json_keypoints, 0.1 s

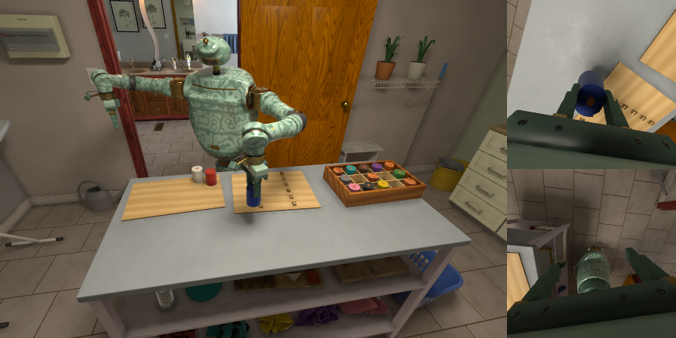R 371 -451 1032, -1 0 -100, -65 -76 1, 110. L 582 388 981, 0 0 -100, -66 -75 0, 39. Base. Camera 1214 613 1492, -80 -28 -53, -35 94 2
{"right": {"points": [372.8, -450.7, 1152.3, 413.4, -401.3, 1031.8, 329.1, -500.3, 1032.9]}, "left": {"points": [581.8, 388.6, 1101.1, 562.2, 366.2, 981.1, 601.5, 410.7, 981.1]}, "base": [0.0, 0.0, 0.000]}

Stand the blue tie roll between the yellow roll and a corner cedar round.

{"right": {"points": [372.7, -450.7, 1152.3, 413.3, -401.3, 1031.7, 329.1, -500.3, 1032.9]}, "left": {"points": [579.3, 416.1, 1100.2, 559.2, 394.4, 980.2, 599.3, 437.8, 980.2]}, "base": [-0.1, -0.1, 0.000]}
